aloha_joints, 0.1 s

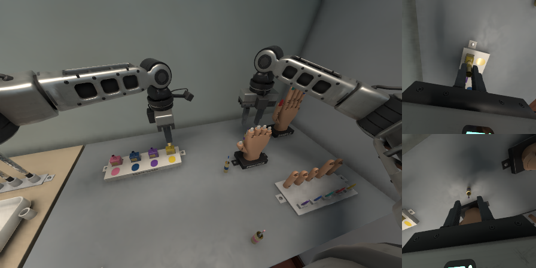R joints 80 57 -68 93 85 -104 -133, 468 -316 110, 0 0 -100, -21 -98 0, 37. L joints 97 8 -95 74 97 -88 157, 482 -10 94, 0 0 -100, -100 -1 0, 13. Torso joints 301. Base. Head -16 41. Camera 120 -23 403, 73 -21 -65, -27 -96 0
[1.691, 0.137, -1.657, 1.290, 1.702, -1.539, 2.732, 0.12, 1.392, 0.988, -1.182, 1.627, 1.486, -1.812, -2.319, 0.34, 0.301, 0.000, 0.000, 0.000, -0.278, 0.709]

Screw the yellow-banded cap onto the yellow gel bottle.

[1.680, 0.137, -1.660, 1.290, 1.692, -1.531, 2.342, 0.00, 1.392, 0.985, -1.182, 1.622, 1.486, -1.813, -2.321, 0.34, 0.301, 0.000, 0.000, 0.000, -0.277, 0.709]
